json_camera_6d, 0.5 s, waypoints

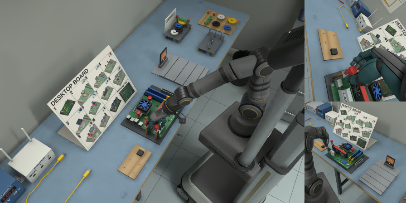R 22 111 1217, 2 61 79, -100 8 -3, 26, tips 13 20 105, 20 59 105, 5 58 105. Base. Camera 1157, 0 -61 -79
{"arm": {"position": [0.022, 0.111, 1.217], "rotation": [0.081, 0.790, -0.608, -0.996, 0.078, -0.032], "gripper": 0.026, "thumb": [0.013, 0.020, 0.105], "index": [0.020, 0.059, 0.105], "middle": [0.005, 0.058, 0.105]}, "base": [0.000, 0.000, 0.000]}

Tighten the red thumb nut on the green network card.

{"arm": {"position": [0.018, 0.109, 1.217], "rotation": [0.842, 0.426, -0.332, -0.540, 0.671, -0.509], "gripper": 0.025, "thumb": [0.013, 0.020, 0.105], "index": [0.020, 0.059, 0.105], "middle": [0.005, 0.059, 0.105]}, "base": [0.000, 0.000, 0.000]}
